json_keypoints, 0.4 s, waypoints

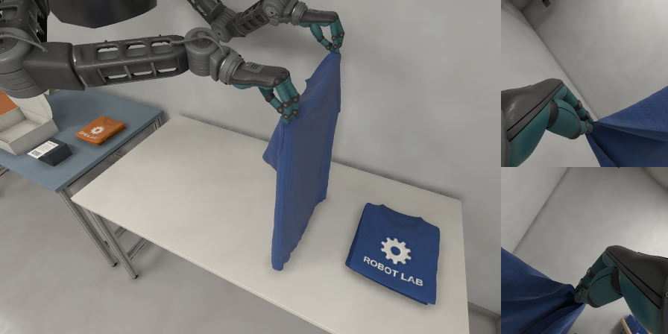R 731 -244 1419, 57 1 -82, 82 0 57, 0, tips 17 40 125, 22 52 126, 8 51 126, -12 47 121. L 733 135 1428, 57 -1 -82, -82 0 -57, 0, tips 16 -44 124, 22 -53 126, 4 -46 124, -13 -47 122. Base. Camera 884 -741 1745, -32 65 -69, 90 44 0
{"right": {"points": [662.9, -245.3, 1518.3, 722.6, -244.5, 1413.7, 739.1, -244.4, 1425.0], "thumb": [17.4, 39.7, 125.3], "index": [21.9, 51.6, 126.1], "middle": [8.4, 51.3, 126.2], "ring": [-12.4, 46.9, 121.2]}, "left": {"points": [664.3, 136.1, 1526.2, 725.1, 135.3, 1422.2, 741.4, 135.4, 1433.7], "thumb": [16.2, -43.8, 124.2], "index": [22.1, -52.9, 126.5], "middle": [3.8, -46.2, 123.6], "ring": [-12.5, -47.2, 121.9]}, "base": [0.0, 0.0, 0.000]}

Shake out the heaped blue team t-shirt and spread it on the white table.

{"right": {"points": [634.3, -244.9, 1462.9, 685.6, -244.4, 1354.0, 702.9, -244.3, 1364.0], "thumb": [20.3, 79.4, 103.2], "index": [17.6, 25.8, 113.1], "middle": [5.5, 38.8, 119.2], "ring": [-12.4, 47.4, 121.1]}, "left": {"points": [636.6, 137.0, 1470.7, 688.7, 136.4, 1362.1, 706.0, 136.4, 1372.2], "thumb": [20.1, -80.3, 102.9], "index": [18.2, -26.3, 113.5], "middle": [5.0, -39.2, 119.3], "ring": [-12.5, -47.4, 121.9]}, "base": [-0.2, 0.0, 0.000]}
